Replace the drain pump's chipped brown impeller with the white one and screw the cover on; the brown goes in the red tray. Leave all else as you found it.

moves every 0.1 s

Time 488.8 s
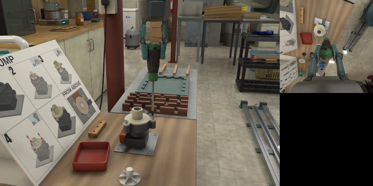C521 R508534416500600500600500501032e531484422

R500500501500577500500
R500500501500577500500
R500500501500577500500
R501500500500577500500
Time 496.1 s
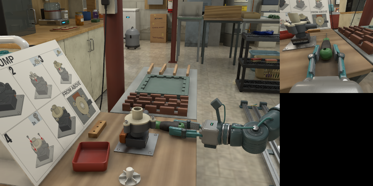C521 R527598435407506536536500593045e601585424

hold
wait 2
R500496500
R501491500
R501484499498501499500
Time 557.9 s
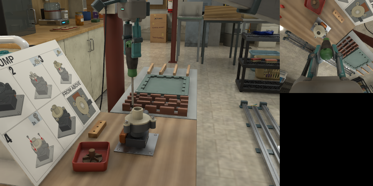C521 R494535428500600500441500581032e517485433

R500500500500426500500
R500500500500424500500
R500500500500423500500
R499500500500423500500
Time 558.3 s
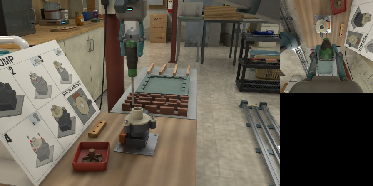C521 R494535428500600500400500507032e517485433

R499500500500423500500
R499500500500423500500
R500500499500423500500
R500499499500423500500
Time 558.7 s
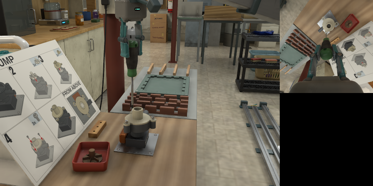C521 R493535428500600500432500427032e517485433

R500499499500423500500
R500499500500423500500
R500500500500423500500
R500500499500423500500
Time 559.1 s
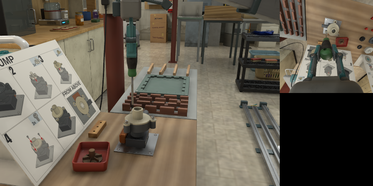C521 R493535428500600500515500401032e517485433

R501500499500423500500
R501500499500424500500
R501500500500424500500
R501500500500423500500
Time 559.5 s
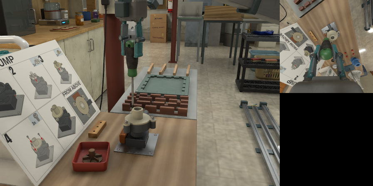C521 R494535428500600500586500449032e517485433

R500500500500423500500
R501500500500423500500
R500500500500427500500
R500503500500448500500
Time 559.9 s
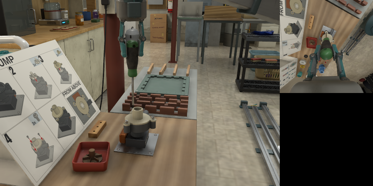C521 R494535428500600500594500534032e517485433

R500506500500476501500
R500506500500515501500
R500504500500546500500
R499503500500566500500
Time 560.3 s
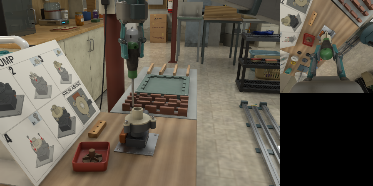C521 R494536428500600500593500536032e517486433

R499502500500575500500
R499502500500577500500
R499502500500578500500
R499502500500578500500
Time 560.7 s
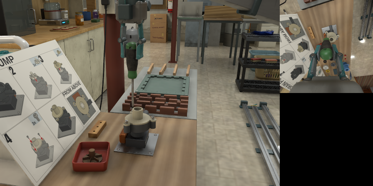C521 R494536428500600500588500453032e517486433

R499502500500578500500
R500502500500578500500
R500502501500578500500
R500502501499578500500
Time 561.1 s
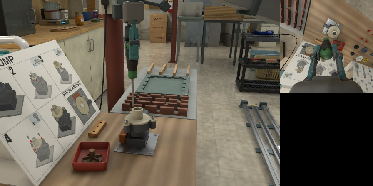C521 R494536428500600501518501402032e517486433

R500502501499577500500
R500502500500577500500
R500502500500578500500
R500502500500578500500
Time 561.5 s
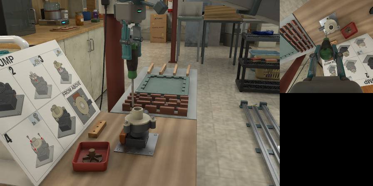C521 R494536428500600501435501424032e517486433

R500502500500578500500
R500502500500578500500
R500502500500578501500
R500502500500578501500
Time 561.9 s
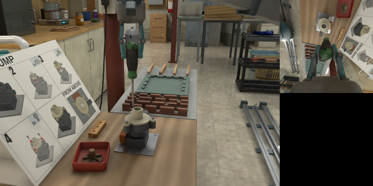C521 R494536428501600500400500503032e517486433

R500502500500578501500
R500502500500578501500
R500502500500574501500
R500502500500553501500
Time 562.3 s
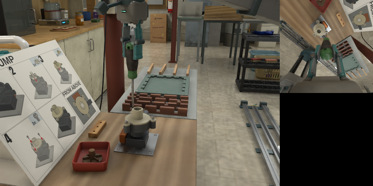C521 R494536428500600500439500579032e517486433

R500502500500529500500
hold
hold
hold
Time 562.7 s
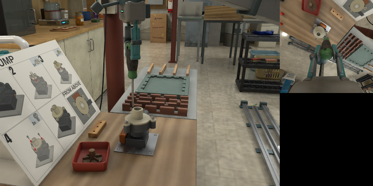C521 R494536428500600500460500592032e517486433

hold
R500499500
R500495500500496500500
R500495500500476500500
R500495500500452500500
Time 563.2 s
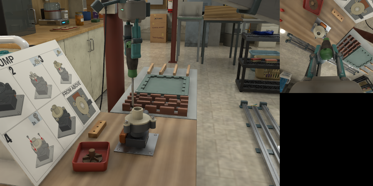C521 R494535428500600500448500585032e517485433

R499498500500433500500
R499500500500426500500
R499500500500424500500
R499500500500423500500
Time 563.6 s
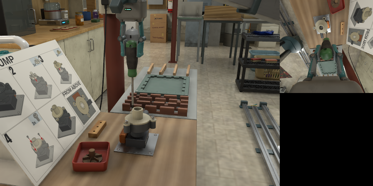C521 R494535428500600500402500518032e517485433

R499500500500423500500
R499500500500423500500
R500500500500423500500
R500499500500423500500
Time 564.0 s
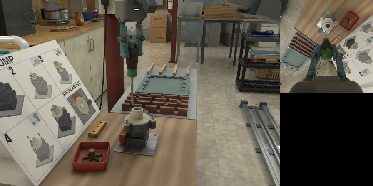C521 R493535428500600500424500435032e517485433

R500499499500423500500
R500499499500423500500
R500500499500423500500
R500500499500423500500
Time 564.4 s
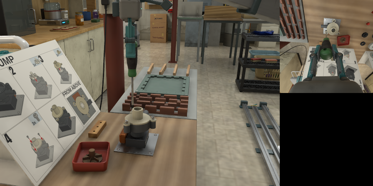C521 R493535428500600500504500400032e517485433

R500500500500423500500
R501500500500423500500
R501500500500424500500
R501500500500424500500
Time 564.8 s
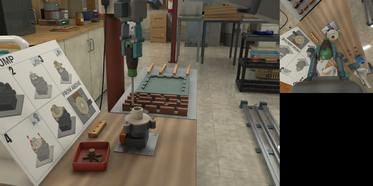C521 R494535428500600500580500440032e517485433

R501500500500423500500
R501500500500423500500
R501500500500423500500
R500500500500427500500
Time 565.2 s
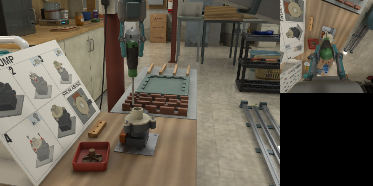C521 R494535428500600500597500524032e517485433

R500503500500448500500
R500506500500476500500
R500506500500515501500
R500504500500546500500
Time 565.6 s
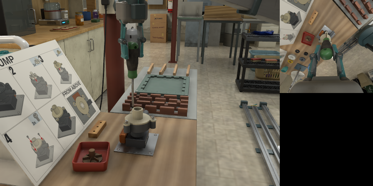C521 R494536428500600500590500544032e517486433

R499503500500566500500
R499502500500574500500
R499502500500577500500
R499502500500578500500
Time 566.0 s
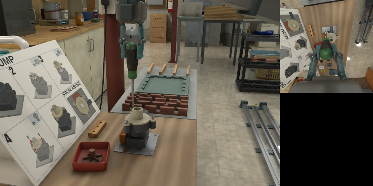C521 R494536428500600500593500463032e517486433

R499502500500578500500
R499502500500578500500
R499502500500578500500
R499502500500578500500
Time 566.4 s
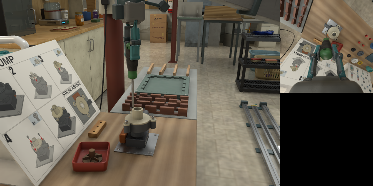C521 R494536428500600500529500404032e517486433

R500502500500578500500
R500502500500578500500
R500502501500578500500
R500502501499578500500
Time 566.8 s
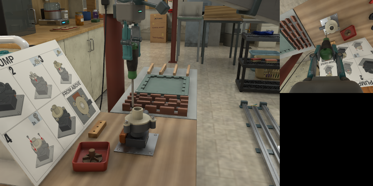C521 R494536428500600501444501417032e517486433

R500502501499578500500
R500502500500578501500
R500502500500578500500
R500502500500577500500
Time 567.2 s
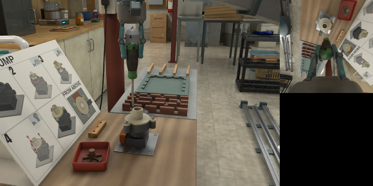C521 R494536428500600500400500492032e517486433

R500502500500577501500
R501502500500578501500
R501502499500578501500
R500502500500574500500
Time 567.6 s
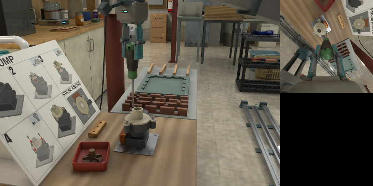C521 R494536428500600500431500572032e517486433

R500499500500553500500
R499495500500525500500
R500495500500486500500
R500495500500454500500
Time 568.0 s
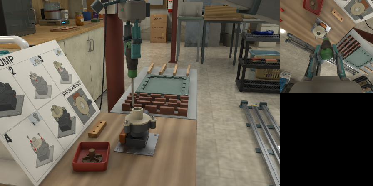C521 R494536428500600500454500589032e517485433

R500498500500434500500
R499500500500426500500
R499500500500424500500
R499500500500423500500
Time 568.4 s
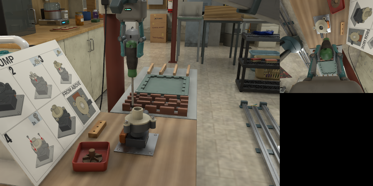C521 R494535428500600500402500518032e517485433

R499500500500423500500
R500500500500423500500
R500500499500424500500
R500500499500424500500
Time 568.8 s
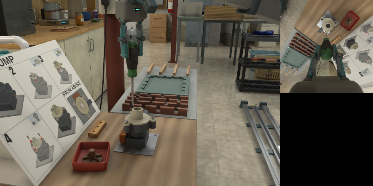C521 R494535428500600500424500435032e517485433

R500499499500423500500
R500499500500423500500
R500499500500423500500
R500500500500423500500
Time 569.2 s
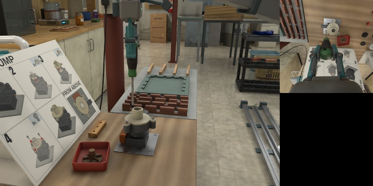C521 R494535428500600500492500400032e517485433

R500500499500423500500
R500500499500423500500
R500500499500423500500
R501500500500423500500
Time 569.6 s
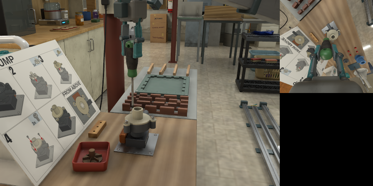C521 R494535428500600500580500440032e517485433

R501500500500423500500
R501500500500423500500
R501499500500423500500
R501499500500427500500
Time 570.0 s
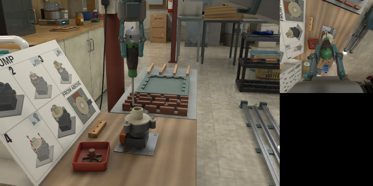C521 R494535428500600500597500525032e517485433

R500499500500448500500
R500500500
R500500500500490501500
hold
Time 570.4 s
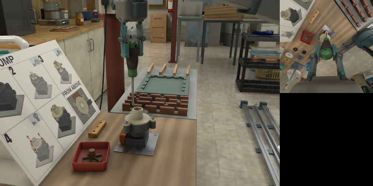C521 R494535428500600500583500557032e517485433

hold
hold
R500504500
R501508501500503499500
R501508501500517499500
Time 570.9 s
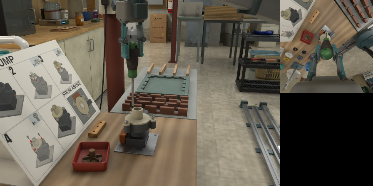C521 R494536428500600500583500556032e518486433

R500504500500534500500
R500503500500546500500
R499503500500551499500
R499503500500553499500
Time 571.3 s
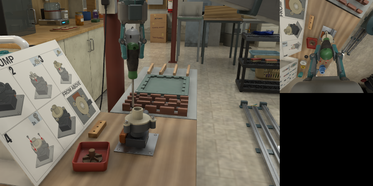C521 R494537428499600500599501516032e518486433

R499504500500553499500
R500504500500553499500
R500503500500553499500
R500503500500554499500
